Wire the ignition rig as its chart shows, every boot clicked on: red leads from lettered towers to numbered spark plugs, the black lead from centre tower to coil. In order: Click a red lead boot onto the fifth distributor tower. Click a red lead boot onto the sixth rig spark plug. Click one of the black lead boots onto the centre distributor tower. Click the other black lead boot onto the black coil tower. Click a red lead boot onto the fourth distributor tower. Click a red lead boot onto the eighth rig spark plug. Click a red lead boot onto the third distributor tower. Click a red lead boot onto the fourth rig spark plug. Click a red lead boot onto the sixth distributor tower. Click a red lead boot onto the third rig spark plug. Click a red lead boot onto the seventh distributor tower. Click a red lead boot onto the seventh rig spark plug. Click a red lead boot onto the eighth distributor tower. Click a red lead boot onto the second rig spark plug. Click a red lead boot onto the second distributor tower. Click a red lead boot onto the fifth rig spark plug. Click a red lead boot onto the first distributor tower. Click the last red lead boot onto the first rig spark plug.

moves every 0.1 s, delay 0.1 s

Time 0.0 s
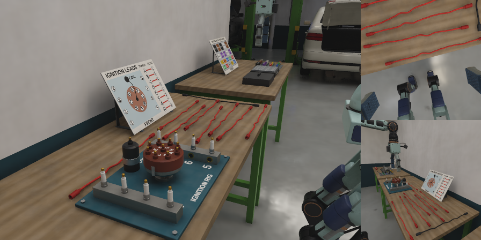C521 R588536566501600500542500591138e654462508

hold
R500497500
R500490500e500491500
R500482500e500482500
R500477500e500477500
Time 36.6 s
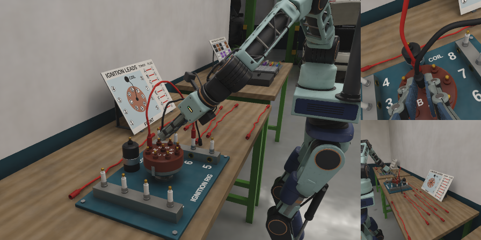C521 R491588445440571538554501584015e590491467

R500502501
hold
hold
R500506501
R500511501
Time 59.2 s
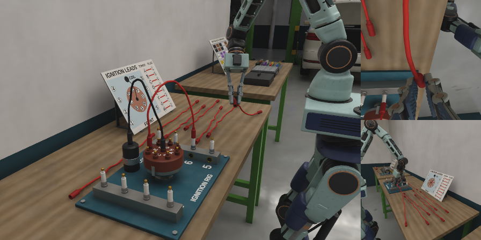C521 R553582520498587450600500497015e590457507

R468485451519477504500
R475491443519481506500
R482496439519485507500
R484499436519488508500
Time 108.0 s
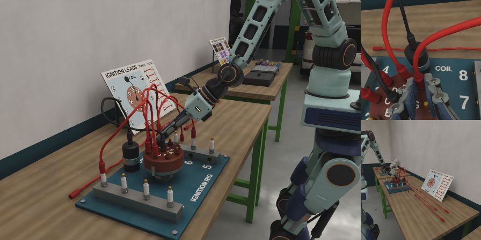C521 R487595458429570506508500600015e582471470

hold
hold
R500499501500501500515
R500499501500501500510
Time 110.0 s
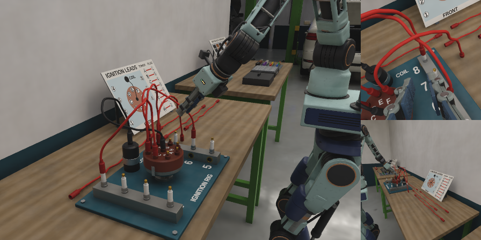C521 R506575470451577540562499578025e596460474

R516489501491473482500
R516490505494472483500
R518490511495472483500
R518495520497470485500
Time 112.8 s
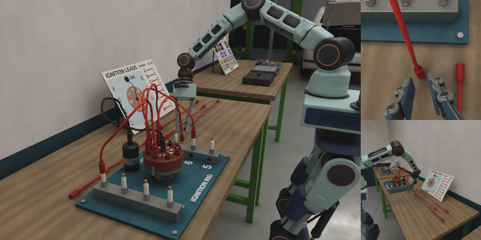C521 R503618526495590458401500511025e574498559

R499508493
R499503496
hold
hold
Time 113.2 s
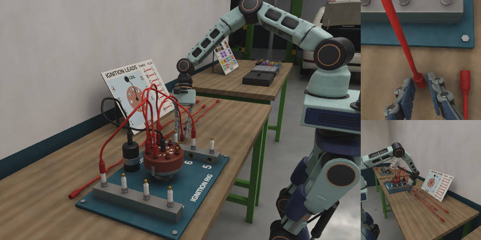C521 R503622522495591458401500512025e572500558

R500499500500500500475
R500500500
hold
hold
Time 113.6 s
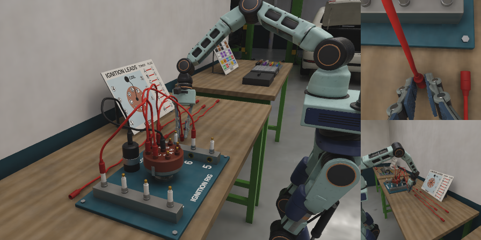C521 R503621522495591458401500512016e572500558

hold
hold
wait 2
R500496500
R500489500
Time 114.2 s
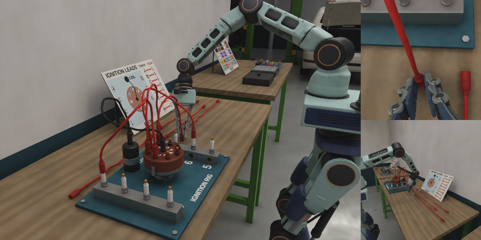C521 R503621522495591458401500512015e572500558

R501478499500501500500
R504469496499503500500
R510458488496508500500
R517451478493514501500
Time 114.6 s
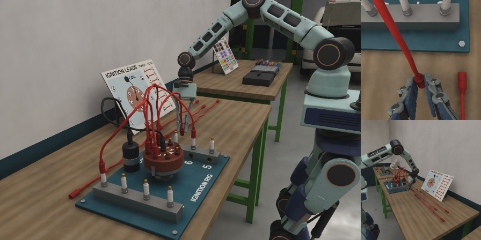C521 R503613521494590458401500514015e576494557

R521452469493519501500
R522455462495522501500
R520458457500523499500
R518460454504523497500
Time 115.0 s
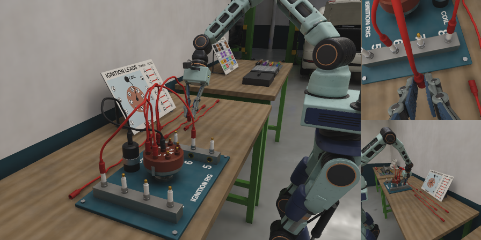C521 R511592509480587455408499540015e591474552

R514464452506522495500
R509467452506521493500
R504469450506521493500
R500472449505521494500
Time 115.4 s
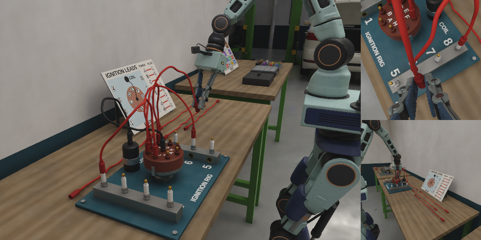C521 R518577489472591470427500568015e602455523

R494476448503521495500
R487479443501522497500
R479486442500521501500
R473491442498519505500
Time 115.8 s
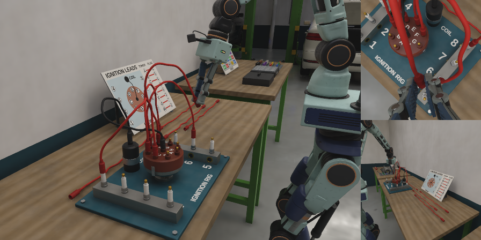C521 R515566466472595485452500588015e603452504

R468496445496517509500
R463500448496517511500
R460505450496516513500
R457509451496516515500
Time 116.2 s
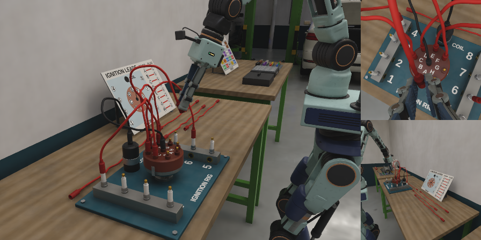C521 R501563443459591491477499597015e594457490

R456513454498516517500
R456516457499517517500
R457521462500520515500
R459528469501523513500
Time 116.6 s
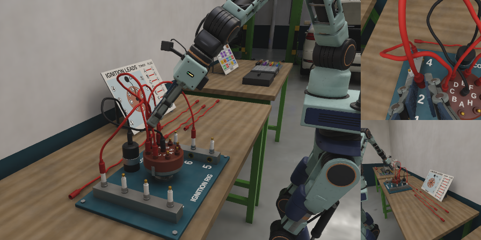C521 R482569423440580502502499600015e587470465

R467537479501523509500
R477544490500522505500
R486542499500516503500
R494536501500507501500
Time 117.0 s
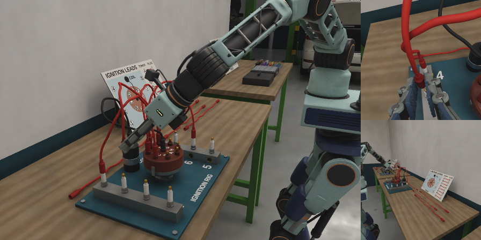C521 R468583413435571526536500593015e579499444

R499524501
R500515501
R500508501
hold
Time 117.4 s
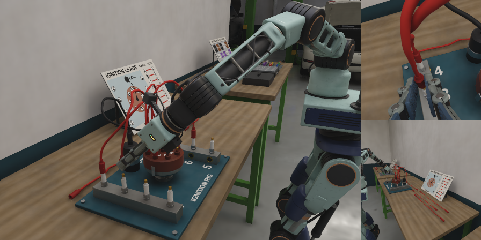C521 R466594413436570530542500591015e576509440

hold
hold
R500505501
R500510501
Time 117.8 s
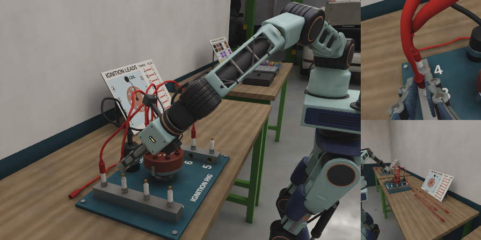C521 R466595413436571529542500591015e576510441

R500512501
R500511500
R500513500
R500515500
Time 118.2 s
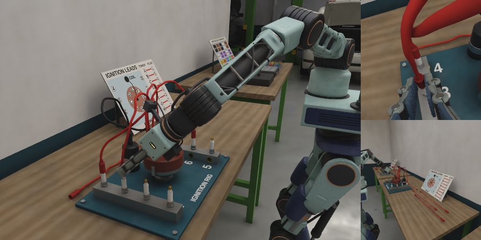C521 R466599414435570529542500591015e576512440

R500513500
R500514501
hold
hold
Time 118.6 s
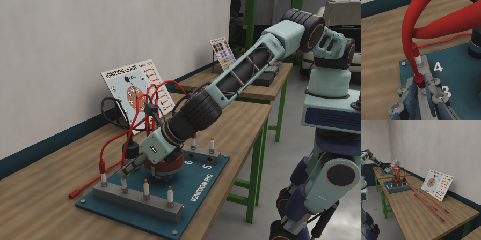C521 R466601414435570530542500591015e575514439

R500507501
R500504501
R500501501
R500499501
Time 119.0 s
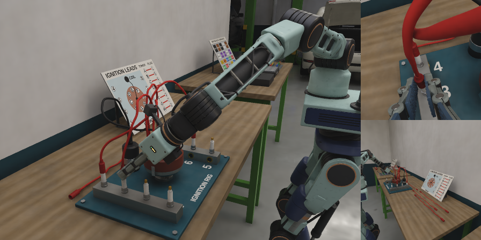C521 R466601414435570530542500591015e575513439

hold
hold
R500499500500501500514
R500499500500501500509
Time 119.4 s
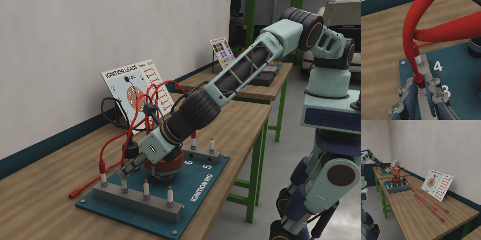C521 R466601414436571529542500591015e575513440

hold
hold
R502498499
R504496498
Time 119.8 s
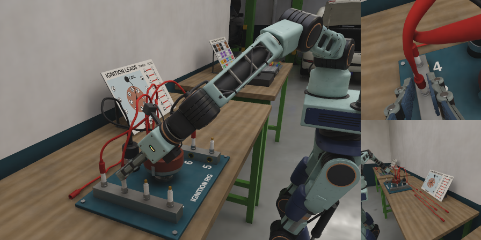C521 R466600414436571530542500591024e575513440

R508491497
R514487495
R522481497500501499500
R531476502499503497500
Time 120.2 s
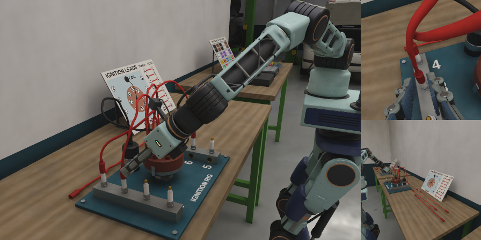C521 R471596412436571530542500591024e578509439

R539476513497507494500e516457511
R546480527496510491500
R547487538494512489500
R547491544493513488500
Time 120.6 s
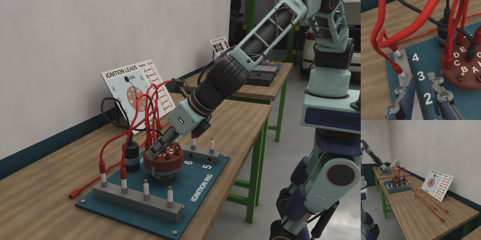C521 R488587420446578532551501586024e586491443

R545493547493514488500
R542496549492515488500
R540499552491516488500
R536501554490516488500
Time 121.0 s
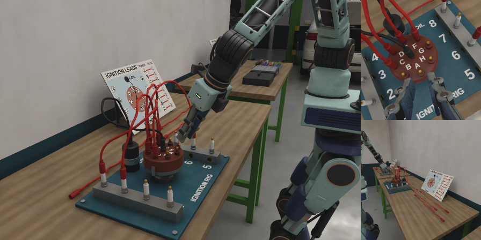C521 R507584440465589530568501574024e591473457

R532504558489516488500
R528506560488516489500
R524508560487516489500
R520510559487516490500
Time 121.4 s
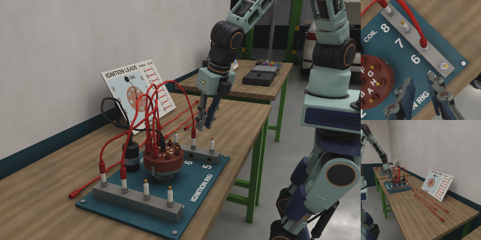C521 R521586464485597519583501556024e593462474

R514512560486517491500
R506513561485517492500
R499514563484517493500
R496515562484517495500
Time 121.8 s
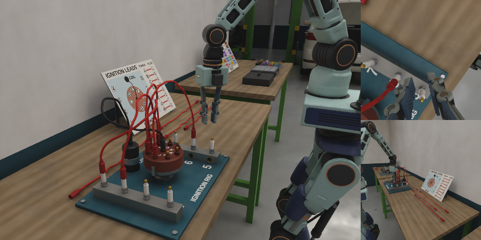C521 R526591490500600499594500534024e590459493

R494516561484517496500
R493516561484517497500
R492516562484518498500
R492516561483518499500
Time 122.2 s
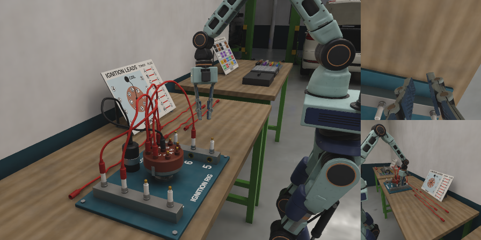C521 R524598516502597474600500508024e581464515

R492516560483517501500
R491517560484517502500
R491517560484517503500
R490518561484518504500
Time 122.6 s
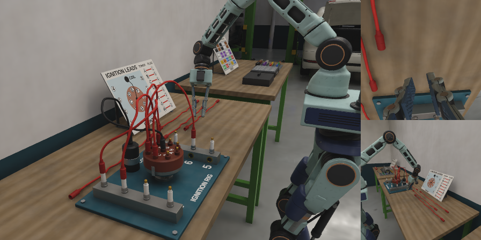C521 R520605542492587451598499482024e577477540

R490518557485517505500
R490517549487515506500
R492514534490511505500
R495509517495507503500
